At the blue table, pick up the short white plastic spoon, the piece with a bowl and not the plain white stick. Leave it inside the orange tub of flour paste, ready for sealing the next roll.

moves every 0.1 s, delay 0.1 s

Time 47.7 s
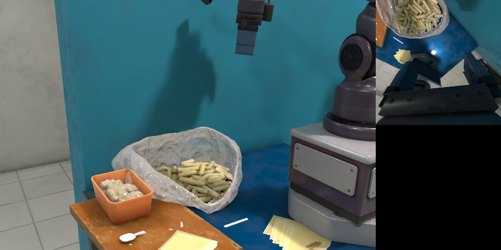C518 R533522460492599507516494599094e584445405

hold
R496501494500498500500
R489504485499495501500
R484506478499492502500
R482507474498488503495
R478508470498486504500
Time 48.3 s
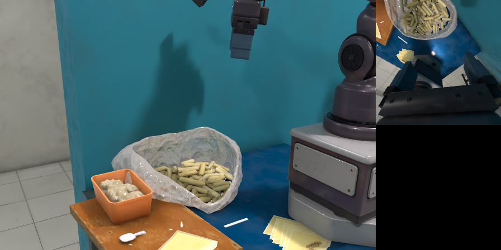C518 R528524453489599505506495600094e585445405

R474510465498486504491
R472512461498486503500
R471513459498486503491
R471513459497486504500
R470514459497486504491
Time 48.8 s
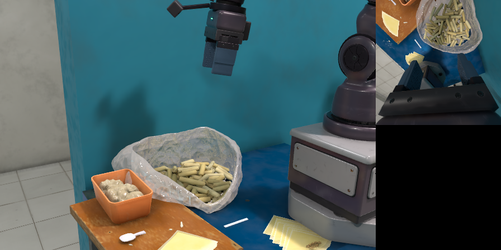C518 R514530432483598498479499598071e583445408

R470515459498486504500
R470516459498486504491
R470517459497486504500
R470518460497486504497
R470520461497487504500
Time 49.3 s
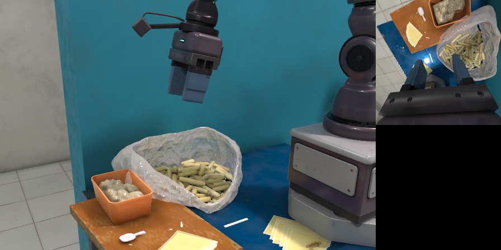C518 R498539410478597488454501589050e570445421

R471522461498487504500e456515508
R471524462498486504500e457516496
R472526464498486504500e458518488
R474530468498489503500e460520484
R475533471499493502500
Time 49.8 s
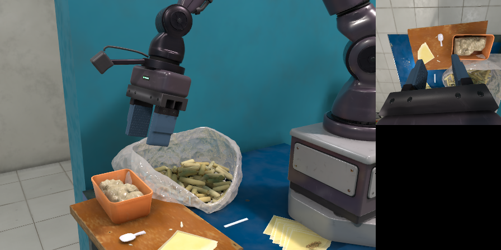C518 R483552388477595478433500574050e547454424

R479535476
R483535483
R488531490
R492527496
R495522499
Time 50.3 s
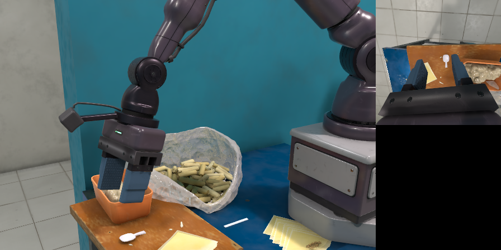C518 R475570378477595477430500571050e529466415

R498519501
R499513502
hold
hold
R500501501499500500497
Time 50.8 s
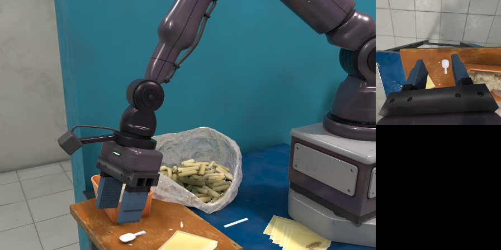C518 R474577378476594477430500571050e525472413

R500509505499501500496
R499518509499502499497
R498521509499504498500
R498521506498505498497
R499518504498505498500
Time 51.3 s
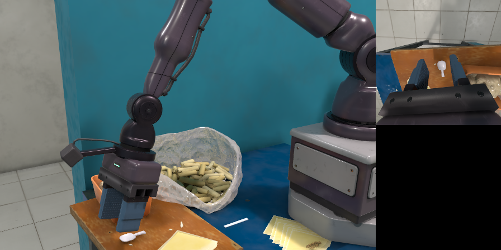C518 R473585381477594476433503574041e521476415

R499514502498504499497
R500511501
R501509500500500500497
R500504500500500500500
R500501500
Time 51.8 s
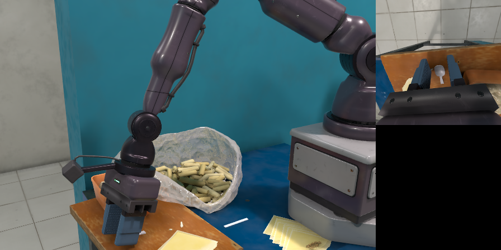C518 R473591382478594475436505577035e518482416

hold
R500500500500500500497
R500500500500500500496
R500500500500500500497
hold
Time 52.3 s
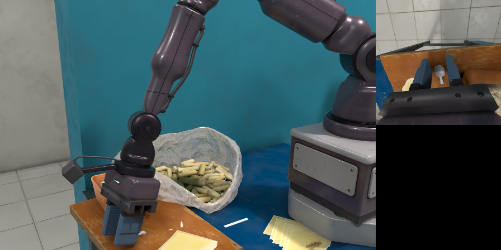C518 R473591382478594475436505577029e517482416

R500500500500500500497
hold
R500500500500500500497
hold
R500500500500500500497
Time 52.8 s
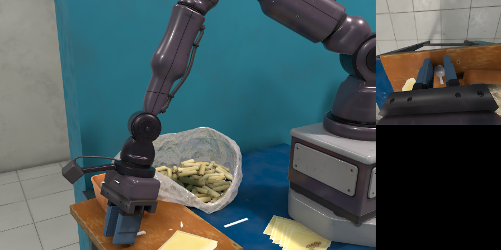C518 R473591382478594475436505577023e517482416

hold
R500500500500500500497
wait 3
R502492495
R503484492
R502478495500501500500
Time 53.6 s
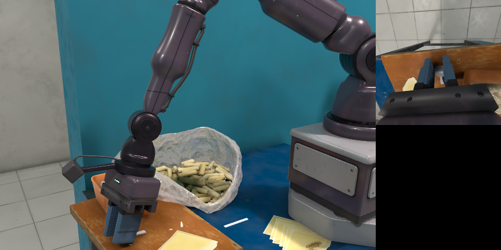C518 R473590381478594475436505577020e518481415

R499474502500503500500
R495472514501506500500
R491474527501509501500
R488479536501511501500
R487485540501512500500
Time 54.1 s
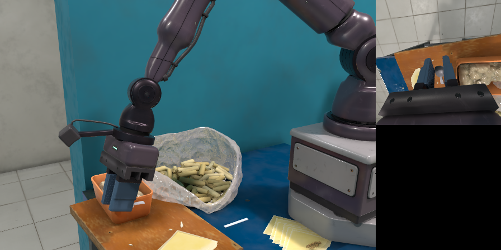C518 R471576386475594478443504582020e525471417

R487491540501512501500
R488496537502511501500
R490500531502511501500
R492503524501512501500
R494507518501510501500
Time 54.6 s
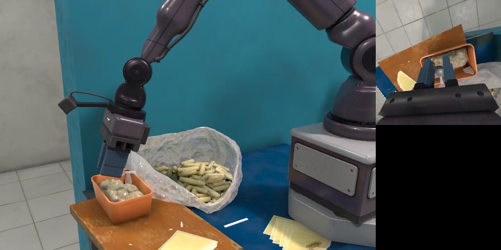C518 R465572406469594486463501593020e528469422

R496509512501506500500
R498506506501503500500
hold
hold
hold
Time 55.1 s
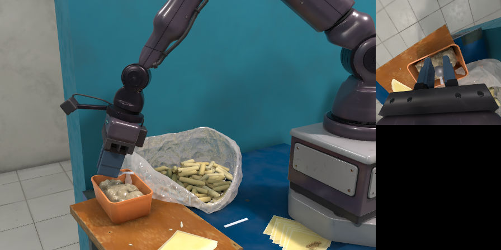C518 R463575412468594491473500596020e526471422

R500505500
R500510500e495505497
R500510500e495506497
R500507500e496504498
R500506500e497504499
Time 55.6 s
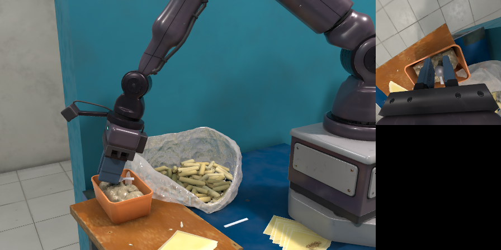C518 R463578412468594491473500596020e524472421

R500506500e497504500
Re498502500
hold
hold
R500500500500500500511
hold
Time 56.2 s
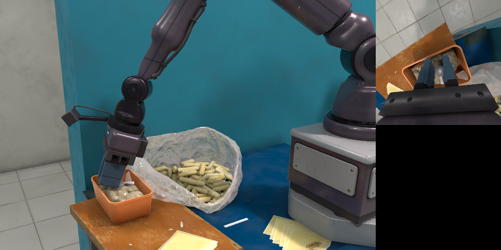C518 R463580412467594491473500596020e523474421

hold
hold
R500499500499500500504
R500493500
R501485500500500500510
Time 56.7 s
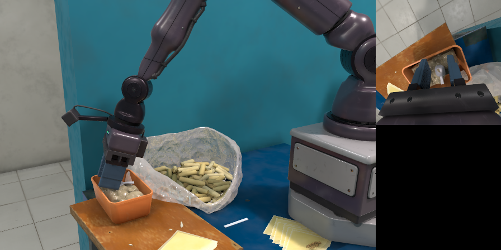C518 R463580412467594491473500596035e523474421

R503479500
R506476501500500500515
R510471501
R514468502500500500512
R516470502
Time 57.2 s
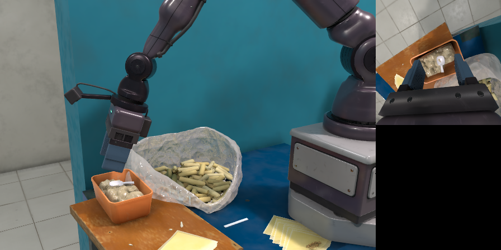C518 R465568412467594490473500596060e531465421

R517475502500500500503
R516479502
R514484502
R508491501
hold
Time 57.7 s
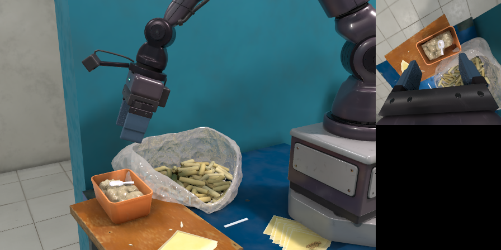C518 R474555414467594491473500596075e543456420

R500500500
hold
hold
hold
hold
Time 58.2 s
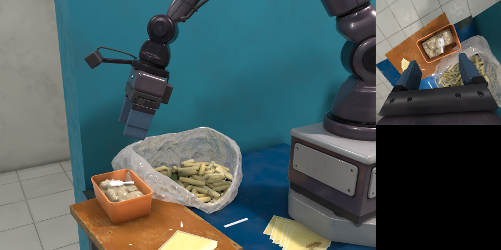C518 R475554414467594491473500596075e544455420

hold
hold
hold
hold
hold
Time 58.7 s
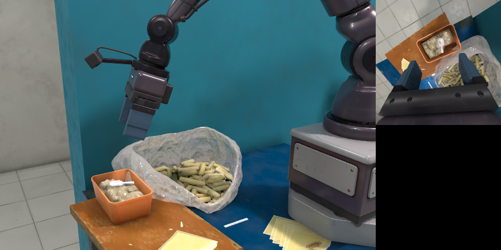C518 R475554414467594491473500596075e544455420

done
